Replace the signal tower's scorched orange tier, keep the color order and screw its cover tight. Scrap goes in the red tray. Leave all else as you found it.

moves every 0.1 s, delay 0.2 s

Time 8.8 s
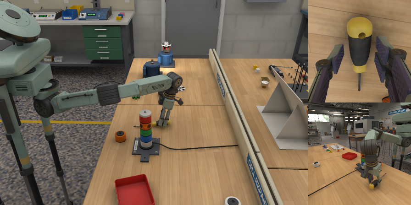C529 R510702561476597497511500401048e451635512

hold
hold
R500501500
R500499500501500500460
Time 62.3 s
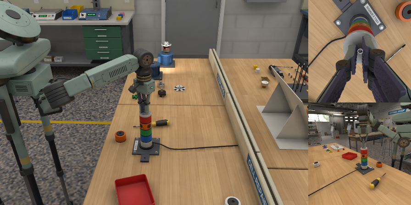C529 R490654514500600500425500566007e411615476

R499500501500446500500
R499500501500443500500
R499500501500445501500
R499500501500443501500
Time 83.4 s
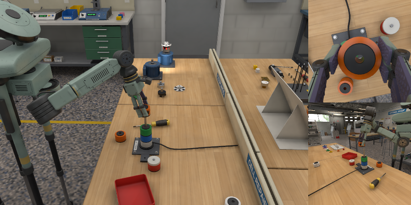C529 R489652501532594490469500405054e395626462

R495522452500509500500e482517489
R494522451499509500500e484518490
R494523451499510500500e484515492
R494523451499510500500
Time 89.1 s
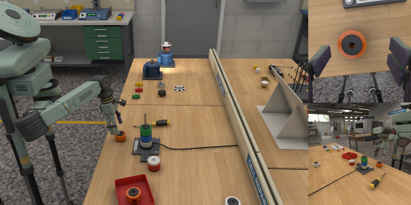C529 R454688529523597496485499401086e390637457

hold
hold
R503513499
R506525498500500500490
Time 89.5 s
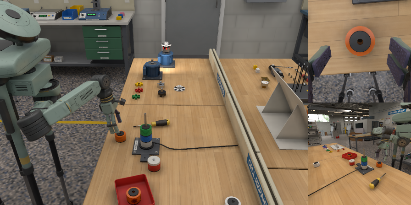C529 R453688530523597497486500401086e390637457

R507528499
R506525500500500500500
R504520499
R503514499
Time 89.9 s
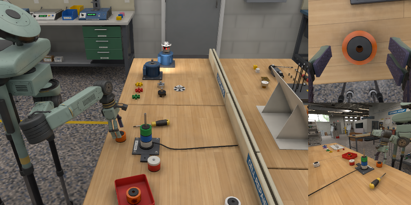C529 R456698530523597497486500401078e392641456

R502507499
hold
R500500500
hold
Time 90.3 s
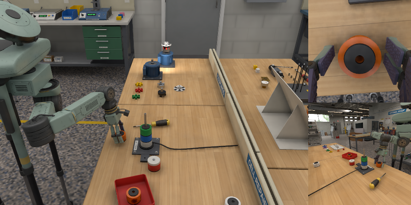C529 R457703530523597497486500401076e393643456

R500500500500500500474
hold
hold
hold
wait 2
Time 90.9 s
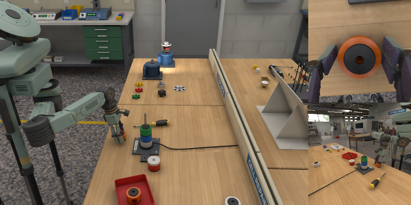C529 R457703530523597497486500401060e393643456

hold
R500500500500500500494
R500498500
R500487500
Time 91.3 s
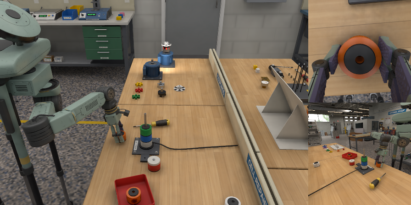C529 R457703530523597497486500401055e393643456

R501475499
R505468498
R511465495500501500500
R517462492500502500500e505488505
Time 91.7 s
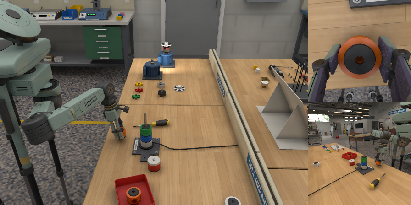C529 R458693529523597497486500401055e392639457

R521460491500502500500
R522460491
R523458490500502500500
R523460490
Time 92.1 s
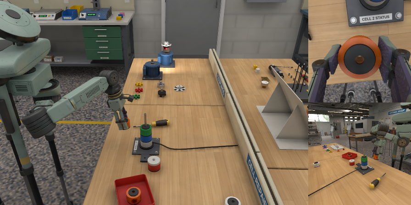C529 R466676525523597497484500401055e395633460

R524459489499502500500
R523461489499502500500
R525462489500502499500
R528470488500502499500
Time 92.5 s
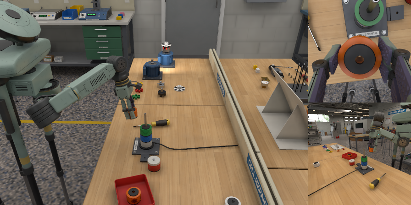C529 R477658520522598496481500402055e399625465

R530480486499502499500
R525497488499502499500
R518510492
R509511496
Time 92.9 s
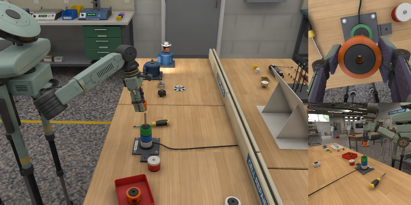C529 R488649515522597495478500402055e405621469

hold
hold
hold
R500504500
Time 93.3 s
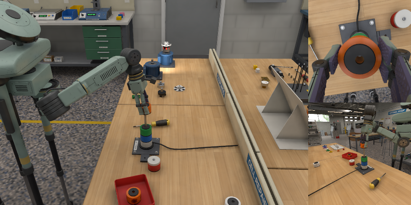C529 R491652514523597495478500402055e406622469

R500508500
R500508500
R500507500
R500506500
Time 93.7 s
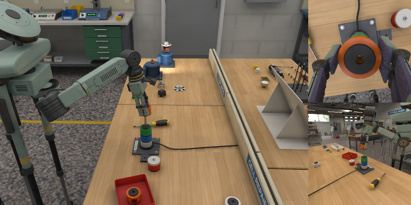C529 R491655514523597495478500402055e406623468

R500505500
R500503500
hold
hold
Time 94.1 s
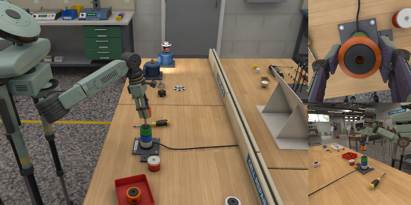C529 R491657514523597495478500402055e406624468

hold
R500510500
R500521500
R500526499
R499525499
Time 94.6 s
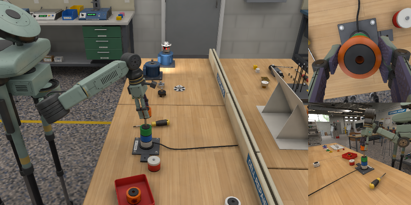C529 R491660514523597494478500402055e406626467

R499522500e501513495
R500516500
R500512500
R500509500
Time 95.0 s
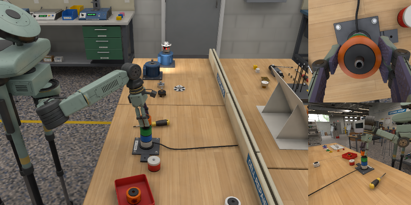C529 R490670514523597495478500402055e406631465

R500505500
hold
hold
R500501500500500500525
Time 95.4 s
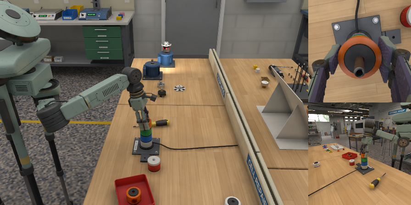C529 R490673514523597495478500402055e406632464

hold
hold
hold
hold
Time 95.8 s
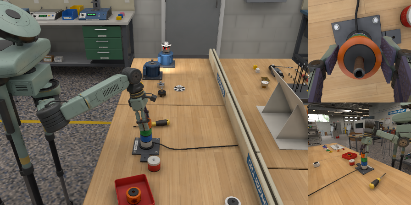C529 R491674514523597495478500402070e406633464

hold
R498492501500500500506
R495478501
R498466499500501500500
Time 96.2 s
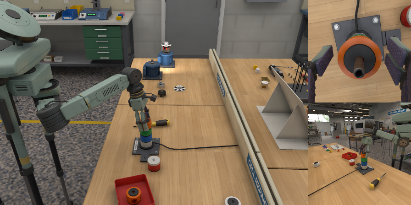C529 R490672514523597495478500402081e406632464

R507462496500502500500
R522470492500502499500
R538485487499503499500
R547500480499505498500
